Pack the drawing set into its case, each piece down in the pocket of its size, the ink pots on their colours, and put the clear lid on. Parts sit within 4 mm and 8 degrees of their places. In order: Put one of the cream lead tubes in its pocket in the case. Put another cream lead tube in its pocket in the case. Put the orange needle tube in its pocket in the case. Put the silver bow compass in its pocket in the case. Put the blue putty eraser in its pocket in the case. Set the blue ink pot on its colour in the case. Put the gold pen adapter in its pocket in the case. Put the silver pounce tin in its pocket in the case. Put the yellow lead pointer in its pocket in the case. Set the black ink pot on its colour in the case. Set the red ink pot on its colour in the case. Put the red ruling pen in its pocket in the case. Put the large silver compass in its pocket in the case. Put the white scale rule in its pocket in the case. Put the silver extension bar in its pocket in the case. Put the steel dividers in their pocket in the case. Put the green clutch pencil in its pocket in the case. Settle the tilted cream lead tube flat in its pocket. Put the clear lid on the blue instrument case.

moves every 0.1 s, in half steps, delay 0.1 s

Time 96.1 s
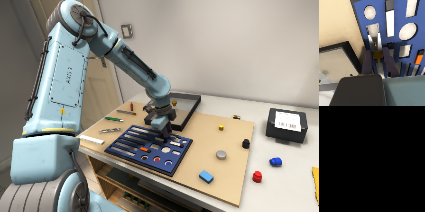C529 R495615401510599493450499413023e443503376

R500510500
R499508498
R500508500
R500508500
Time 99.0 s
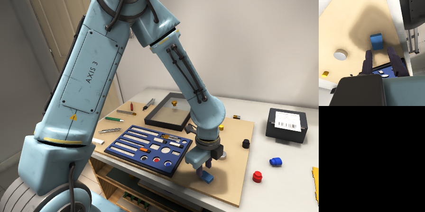C529 R522614351498600500423499436033e481493352

hold
R501500502
hold
hold
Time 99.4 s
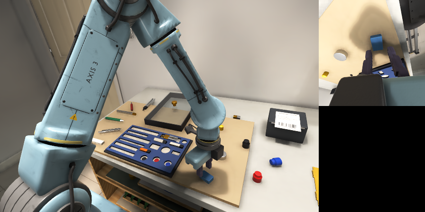C529 R523614351499600500423499436033e481493352

R501506497
R505512496500502500500
R505518496
R505520496
R503518497
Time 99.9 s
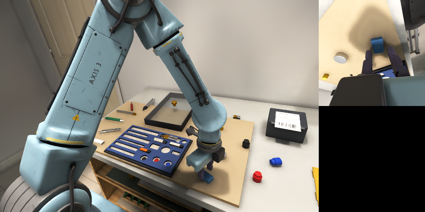C529 R523617350499600500423499437033e483495352

R502516499
R500512500
hold
R500502500
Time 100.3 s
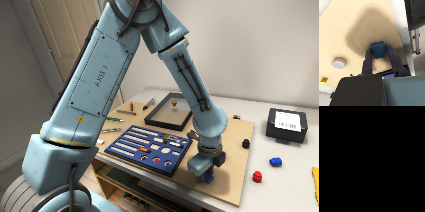C529 R524620350499600500423499437033e486497352

R500502500500500500467
hold
hold
hold
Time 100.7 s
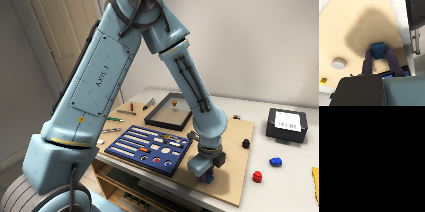C529 R524621350499600500423499437026e487497352

hold
hold
hold
hold
R500494500
